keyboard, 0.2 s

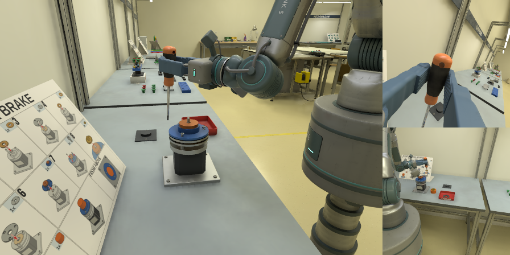R -46 79 636, -74 -4 67, 67 -1 74, 31. Base. Camera 376, 0 38 92, 100 0 0

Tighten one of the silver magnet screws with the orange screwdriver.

> d1 f24 s6 q1 x9
